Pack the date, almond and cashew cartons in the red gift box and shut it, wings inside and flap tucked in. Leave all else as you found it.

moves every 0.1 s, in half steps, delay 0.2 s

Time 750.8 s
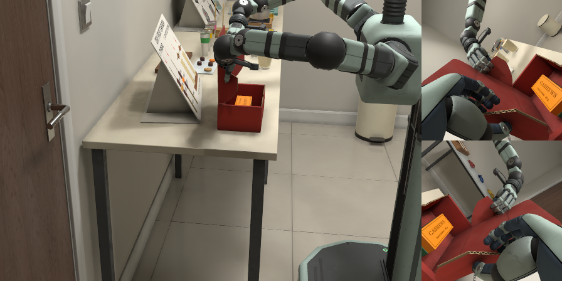C524 R520628717484592463489461409023t512522604i518556604m503560605r490561602e593573782 L513627665493592540491539408025t513478603i518443604m504439604r490438602e568584582

R505500481499498498500t501510498i500496500m500497500 L508498517500500497500i500504500m500504500
R505500484499498498500t500505499i500498500r500497500 L507500515t500495499i500502500
R502502493t500505499i500499500m500498500 L505502506t501494499i500502500
R502502503t501505498i500499500 L503502498t501494498i500502499m500501499r500501500
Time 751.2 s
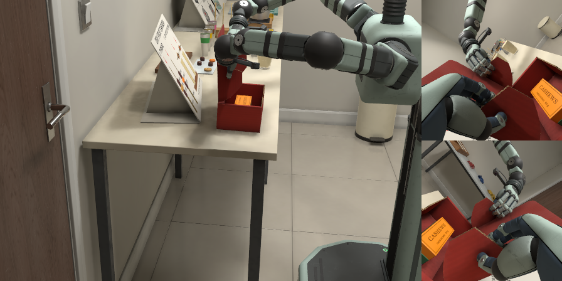C524 R520628714486592463488461409008t514532602i518550603m504556604r490555602e592573781 L514627668495592540492539408009t513468602i518450604m504444604r490441601e567584583

R502500506500500500500t501508497i500496499m500496499r500498500 L504500495t501491497i500504499m500503499
Rt501508497r500496500 Lt501491497i500504499m500504500
hold
Rt500505499
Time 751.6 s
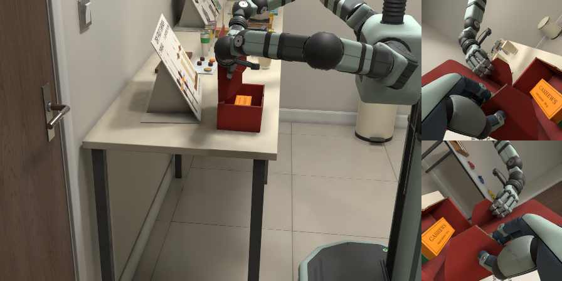C524 R520629714486592462488461409004t514534601i518549603m504554604r489553602e592573781 L514628668495592540492539409005t513466602i518451603m504445603r490441601e567585583

Rt500507498i500497499m500499500 Li500505499m500502500
Lt501492498
Rt501508497i500496499m500498500r500498500 Lt501492497
Lt501491497i499505498m500502500
Ri499495499 Lt501490496i499506498
Rm500499500
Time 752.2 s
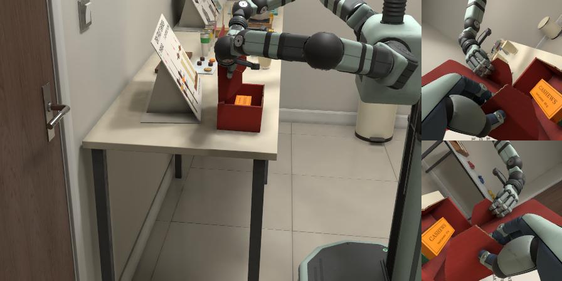C524 R520629714486592463488461409001t514536602i518548603m504550603r489549602e592573781 L514628668495592540491539409002t514465602i518452604m504450604r490442601e567585583

R504500499t501509497r500499500 L503500500500502500500m500501499
R512502499500500507500i500495498m500499500 L509502498500508507500i500507498
R519504498502500516500i500494498m500499500r500498500 L516504495501512514500
R525506496504500525500t501509496m500498500 L525506493501510524500
R530510497503500530500 L532512496501504532500
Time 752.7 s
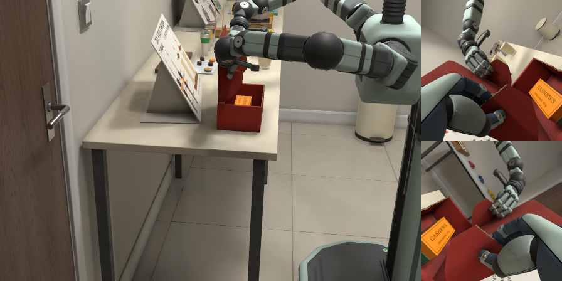C524 R521629714485592463489461409000t514536602i517548604m504549603r489548602e592573781 L514628668495591540489539409000t513465602i517452604m504452603r490442601e567585583

R532516496503500533500t500507497i500495498m500499500r501498499 L533514497504502535500t501492498i500505498m500500501
R532518496504500535500t500506498i500496499m500500501 L533518497504500535500t500497499i500502499m500498501
R529520495504500535500t500508497i500495498 L529522498504500535500t500499500i500501499m500498501r500499501
R528522497503500533500t501509497i500494498m500499500r500499500 L526524498504500535500t500497499i500502499
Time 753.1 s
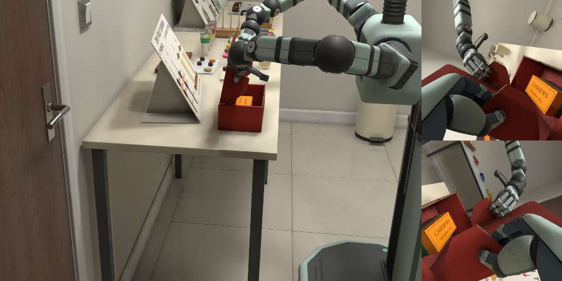C524 R526632714463586465498462408000t514536602i517547604m504548603r490547602e599571784 L520631667475587543475537410000t513465603i518453604m504452603r490442601e572585577

R526526498503500533500t500508497 L526526498503500533500t501495498i500503499
R524528499504500535500t501509496 L523528497503500533500t501494498i499505499m500501500r500502500
R522530499504500535500t501510496i499493497 L522528499503500533500t501493497i499506498
R519532498505498534500i499492497m500498499e502534519 L519530498503500533500t501491497i499507498m500502500
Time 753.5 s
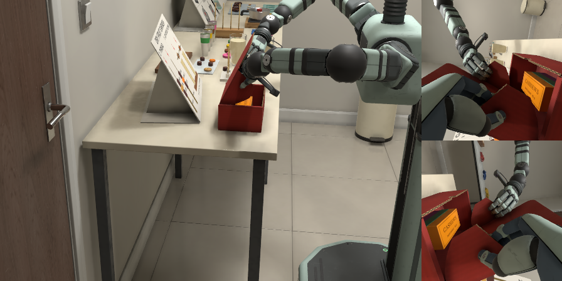C524 R531635713445577467506464407000t514536602i518548604m504548604r490547602e603572788 L524634666456578545468533411002t513465603i518452604m504450604r490441602e578588570

R514532499504500532500t501510496r500498499 L516530498503500533500t501490496i500507497m500502499r500502499
R512530499503500530500 L514528499503500530500r500502499
R510526500502500526500m500499500 L510524500504500525500i500508497
R507518500502500519500t501508497i500494498r500499500 L508518501502500519500t501493497i500506498
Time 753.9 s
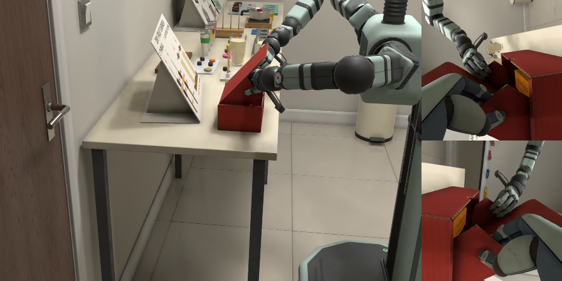C524 R535641713426560470515471406000t513536602i517548604m503548604r490547602e605578793 L528641666437562547460525412000t513464602i517452604m504452604r490443602e582594566

R507510500t500503499i500498499r500499500 L508508501501500512500t500498499i500502499r500499500
R507502500t500499500i500501500m500500499r500501500 Lt500501500i499500500m500499500
Rm500501500 L506498501500502500500i500499500r500498500
Ri500501500m500502500r500501500 Lt500501500i500499500m500498500
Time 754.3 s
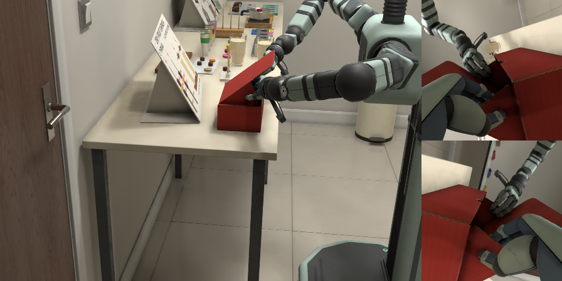C524 R536644713420552470518474405000t513536602i517548604m503548604r489547602e604583794 L529644666430554547457522412000t513464602i518452604m504452603r490444601e583597564

Rt501500500i500501500m500502500r500502500 Li500498500r500498500
Rt501498500i500503500m500504500r500504500 Lt501502500i500497500m500496500r500496500
Rt501491501i500508501m500507501r500509500 Lt501509500i500493500m500493501r500493501
Rt500484501i500511501m500510501r500512500 Lt501515501i500491501m500490502r500492501
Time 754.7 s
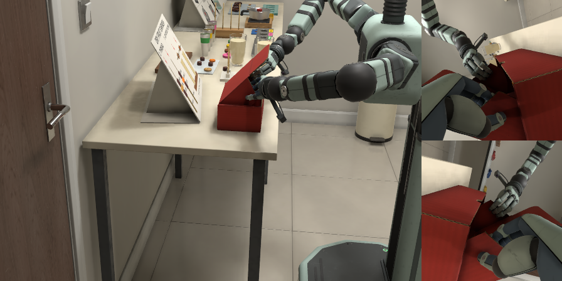C524 R536644713420552470518474405003t513534603i517549604m503550604r489549602e605583794 L530643666431554548457522413005t512467603i517450604m504450603r490442601e584597564

R500498500t500483501i501508501 Lt500516501i500492501
Rt500485500 Lt500513501r500498500
Rt500496500 Lt500504501r500501500
Rt500502501i500501500 Lt500499501i500499500r500502500
